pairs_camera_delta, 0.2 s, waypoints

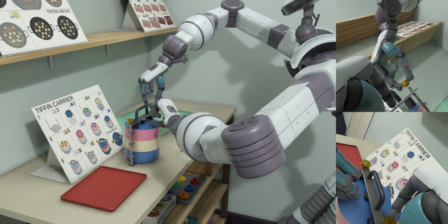R -71 -43 1552, -1 96 29, -91 10 -39, 11, tips 21 35 153, 24 77 155, 9 56 78. L -53 27 1463, -52 33 79, 19 94 -28, 2, tips 21 -42 153, 24 -75 155, 9 -54 93. Base. Camera 635, 1 -96 -29

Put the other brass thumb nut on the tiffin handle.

R: position x=-1 y=+4 z=+1 rotation rx=+0.0 ry=+0.2 rz=+0.0 grip=-11 thumb thumb_x=+1 thumb_y=+12 thumb_z=-3 index index_x=+2 index_y=-12 index_z=-3 middle middle_x=+0 middle_y=+0 middle_z=+0 | L: position x=-1 y=+5 z=+3 rotation rx=+0.0 ry=+0.1 rz=-0.2 grip=+16 thumb thumb_x=+2 thumb_y=+16 thumb_z=+3 index index_x=-1 index_y=+0 index_z=+0 middle middle_x=-1 middle_y=+0 middle_z=+0 | base forward=+0 left=+0 turn_left=+0.0
